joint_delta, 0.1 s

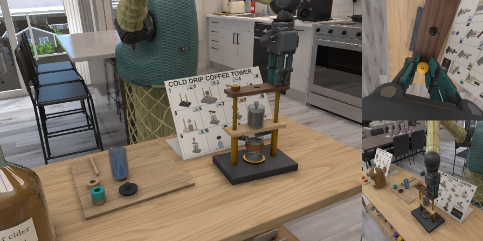R joints 130 13 31 78 144 64 138, 877 -113 302, 0 0 -100, -95 30 0, 24. Torso joints 591. Camera 1494 -893 571, -77 51 -38, 56 82 -5

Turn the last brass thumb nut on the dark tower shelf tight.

R500499499502500498503490
